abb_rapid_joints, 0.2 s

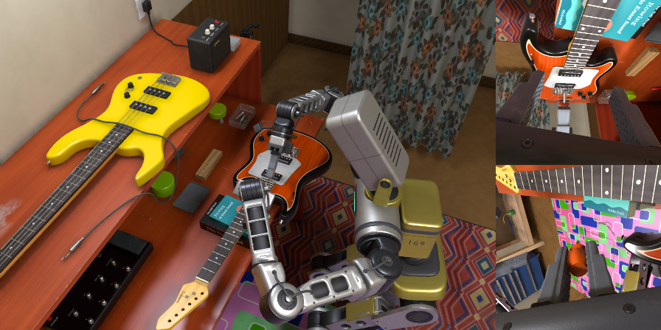R joints 80 63 -54 125 -68 70 -108, 374 -114 219, 18 69 -70, -8 -70 -71, 17. L joints 103 36 -77 104 -65 73 144, 405 7 242, 4 -58 -82, 94 -24 22, 70. Torso joints 223. Base. Camera 264 916 1368, 12 -67 -73, -99 -15 -3
T_ROB_R: MoveAbsJ [79.5,63.1,-54.0,124.5,-68.4,69.7,-108.2], vmax, fine, tool0;
T_ROB_R: g_MoveTo 17.2;
T_ROB_L: MoveAbsJ [103.5,36.0,-76.6,104.4,-65.3,73.0,144.1], vmax, fine, tool0;
T_ROB_L: g_MoveTo 69.7;
Set_torso [222.9];
Set_base [0.0,0.0,0.0];

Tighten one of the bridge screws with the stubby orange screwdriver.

T_ROB_R: MoveAbsJ [81.4,67.9,-53.1,123.1,-65.4,82.4,-115.8], vmax, fine, tool0;
T_ROB_R: g_MoveTo 0.4;
T_ROB_L: MoveAbsJ [97.5,47.3,-74.6,113.9,-70.5,64.6,135.6], vmax, fine, tool0;
T_ROB_L: g_MoveTo 74.6;
Set_base [-0.1,-0.1,0.0];
